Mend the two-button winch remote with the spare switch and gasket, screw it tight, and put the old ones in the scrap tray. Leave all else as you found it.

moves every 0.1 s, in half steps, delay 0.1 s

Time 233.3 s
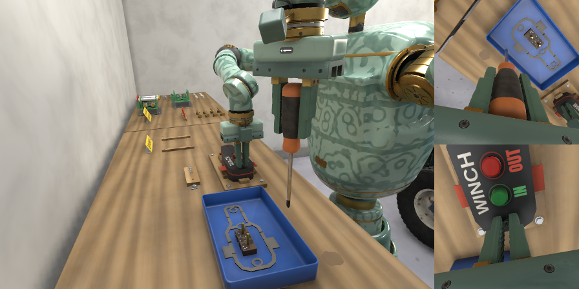C520 R513579415500600500598500521008e510507485 L526529340500600500432500573029e592486311

hold
hold
hold
R500492500
R500474500
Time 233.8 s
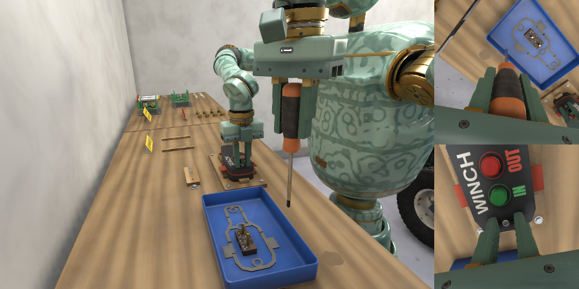C520 R513578415500600500598500521020e510507485 L526529340500600500432500573029e592486311

R491462504
R467462514
R441474520
R421492525
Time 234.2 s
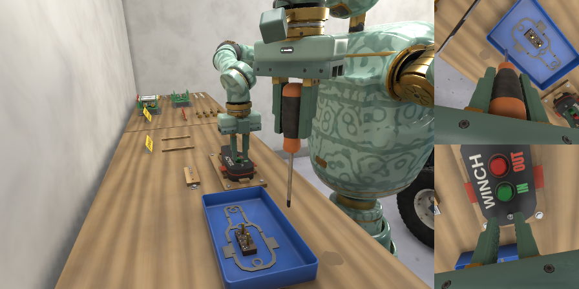C520 R509571417500600500598500521020e510503488 L526529340500600500432500573029e592486311

R415510527
R415522527
R417528528
R417534526498500502500
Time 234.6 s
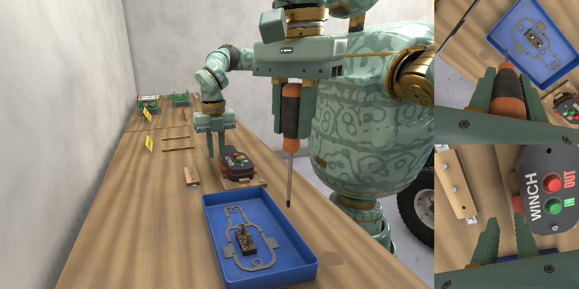C520 R491574423501600500598499521020e509509491 L526529340500600500432500573029e592486311

R424540523
R439548518
R459550512
R481544504
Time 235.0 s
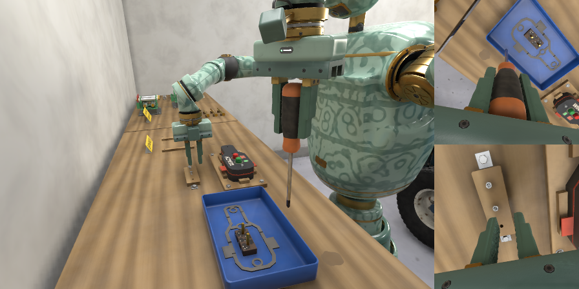C520 R476583428501600500598499521020e508518491 L526529340500600500432500573029e592486311

R496532501
R502516500
hold
hold
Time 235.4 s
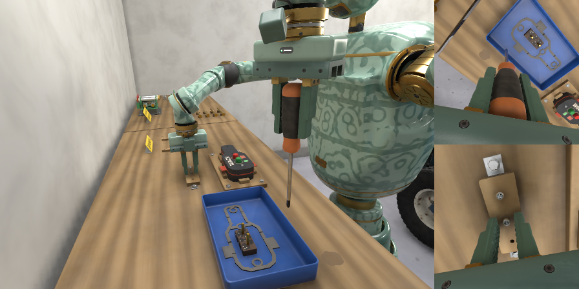C520 R475589428500600500598500521020e508521490 L526529340500600500432500573029e592486311

R500498500500500500487
hold
R502500500500500500497
hold
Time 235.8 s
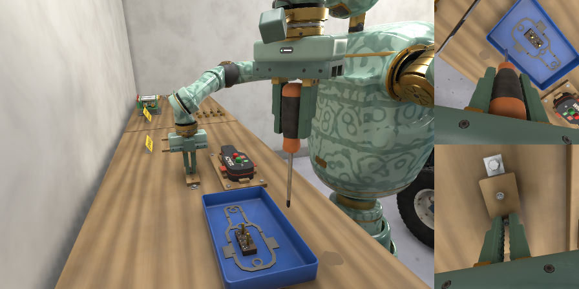C520 R475589428500600500598500521008e508521490 L526529340500600500432500573029e592486311

hold
hold
R500490500
R500464500
R511442504
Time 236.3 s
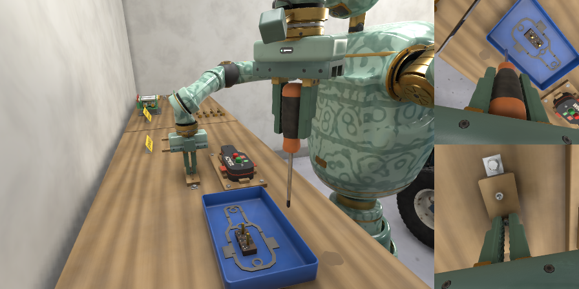C520 R475588428500600500598500521008e508519491 L526529340500600500432500573029e592486311

R536434514
R560438525e500442549
R577448532e503446556
R589458535
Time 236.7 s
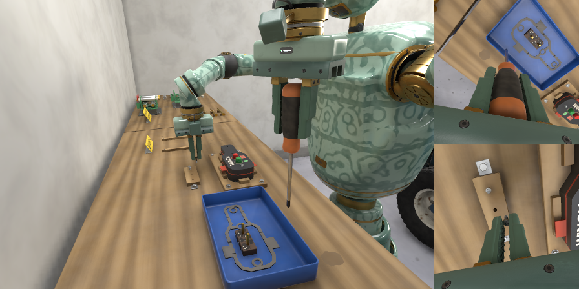C520 R483575431499600499598501521008e508508500 L526529340500600500432500573029e592486311

R594468538502500498500
R592480537
R583498533
R562514525
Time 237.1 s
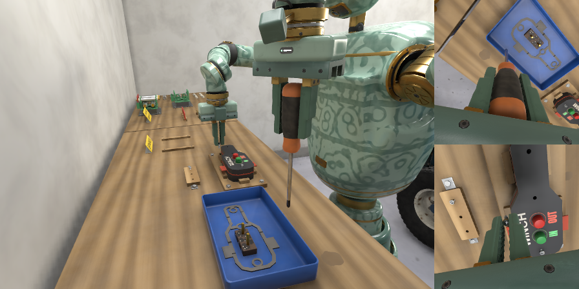C520 R502569438499600500598501521008e510502510 L526529340500600500432500573029e592486311

R532524513
R512522502
R504512501
R502504500
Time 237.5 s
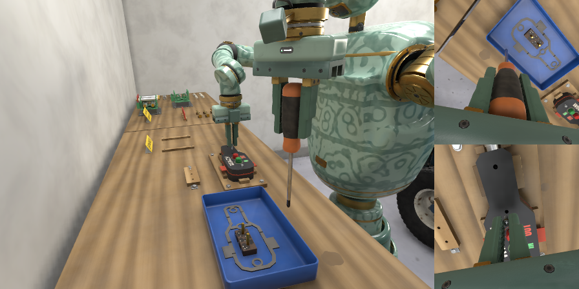C520 R508573440500600500598500521008e510504511 L526529340500600500432500573029e592486311

hold
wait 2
R500500502500502500500
R500502502
R500506502
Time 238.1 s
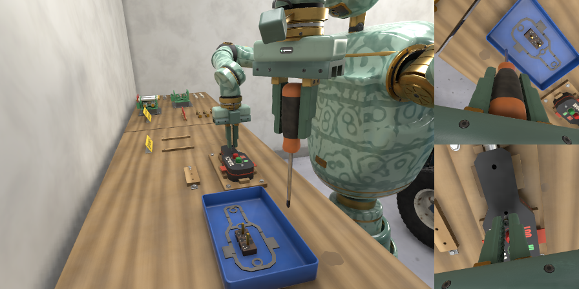C520 R508574440500600500598500520008e510504511 L526529340500600500432500573029e592486311

R502510500
R502512500
R502512500
R500510500
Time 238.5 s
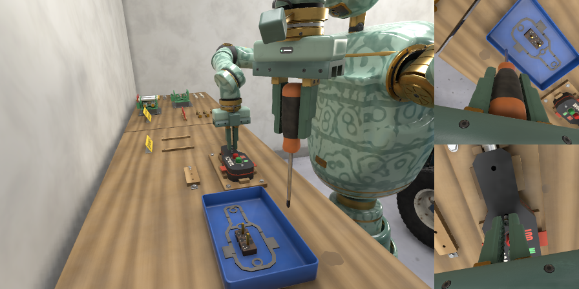C520 R508576440500600500598500520008e510506511 L526529340500600500432500573029e592486311

R500510500
R502510500
R502508500
hold
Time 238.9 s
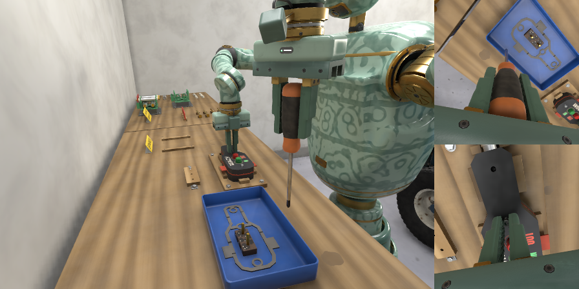C520 R508578440500600500598500520008e509507511 L526529340500600500432500573029e592486311

R502500500500500500504
hold
hold
hold
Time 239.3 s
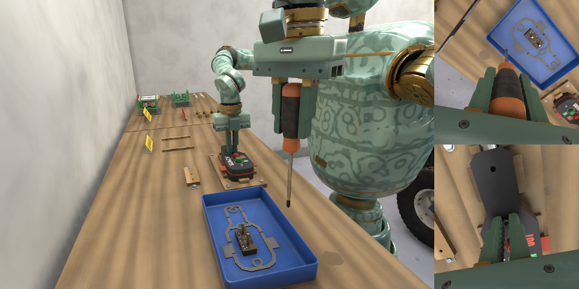C520 R508579440500600500598500520008e509508510 L526529340500600500432500573029e592486311

R500498500500500500512
hold
R502494500
R502478502
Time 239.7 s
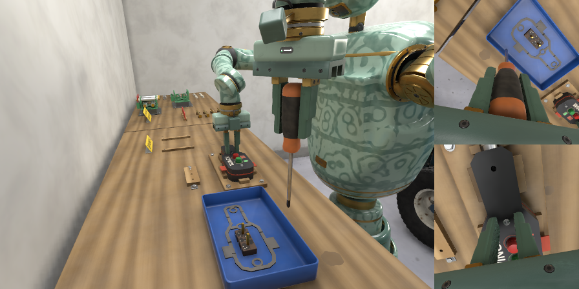C520 R508578440500600500598500520020e509507510 L526529340500600500432500573029e592486311

R490462500
R460460496
R433474490
R411498488
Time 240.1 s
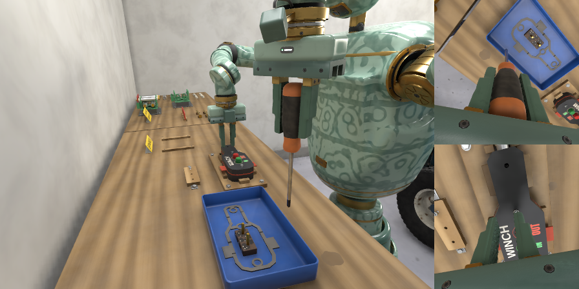C520 R500571439500600500598500520020e510504510 L526529340500600500432500573029e592486311

R402520488
R402536488
R410546490
R426556491
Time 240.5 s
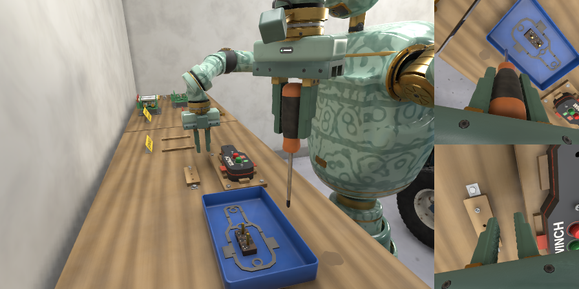C520 R480578437501600501598499520020e508512502 L526529340500600500432500573029e592486311

R446560493
R472550496
R492536498498500502500
R500518500
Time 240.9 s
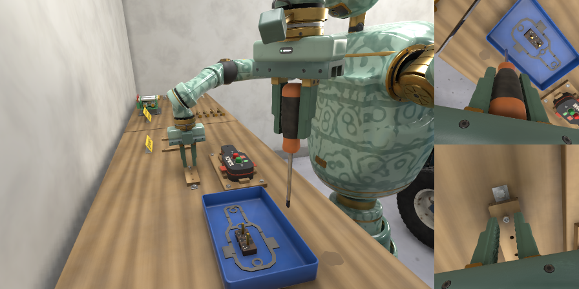C520 R473588437501600500598499520020e508520498 L526529340500600500432500573029e592486311

hold
hold
R502500500500500502487
hold
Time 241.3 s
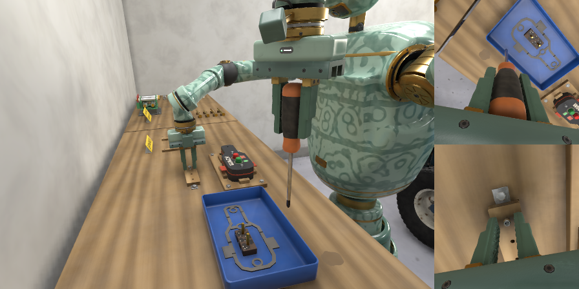C520 R473589437500600500598500520008e508520498 L526529340500600500432500573029e592486311

hold
R502494500500502500497
R502472500
R505448503500500500500
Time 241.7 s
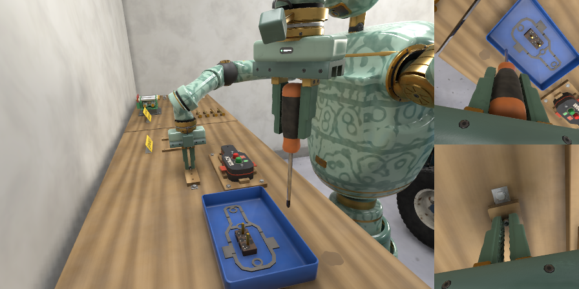C520 R473587437500600500598500520008e508519498 L526529340500600500432500573029e592486311

R527436516
R550436533
R570446545
R583456552502500498500e514450570
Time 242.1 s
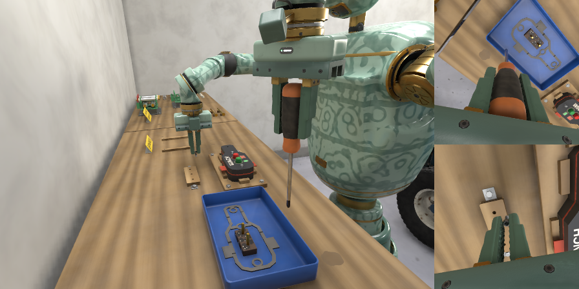C520 R482574442499600499598501520008e509510509 L526529340500600500432500573029e592486311

R589466555e518458571
R589474555
R581492551
R567510542
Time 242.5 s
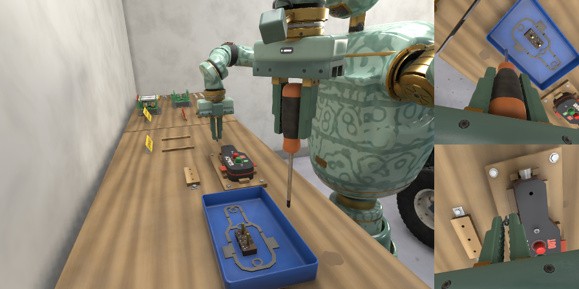C520 R500569453499600500598501520008e513504523 L526529340500600500432500573029e592486311

R540522525
R516524510
R504516501
hold
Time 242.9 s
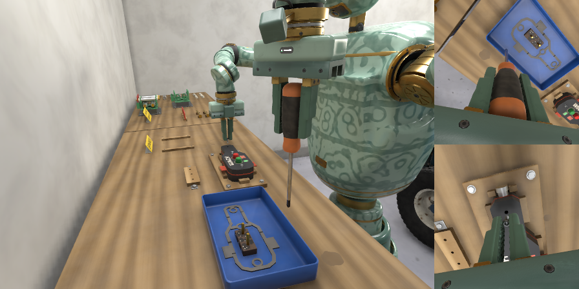C520 R505573456500600500598500520008e514506526 L526529340500600500432500573029e592486311

hold
hold
R500500502
R498502502500498500500
R500504502
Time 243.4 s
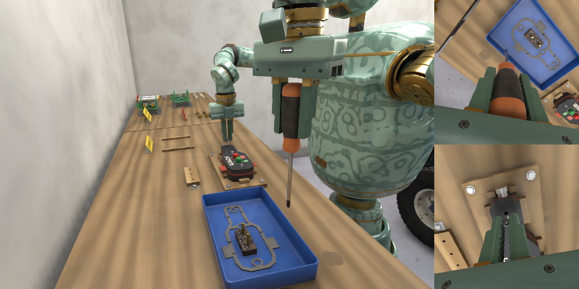C520 R505574456500600500598500521008e514506526 L526529340500600500432500573029e592486311

R500506500
R502510500
R502512500
R502512500
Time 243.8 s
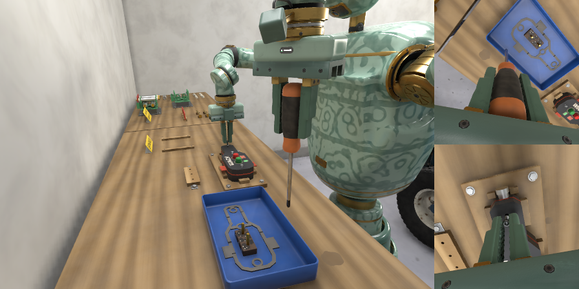C520 R505576456500600500598500521008e513507526 L526529340500600500432500573029e592486311

R500510500
R500510500
R500510500
R502506500
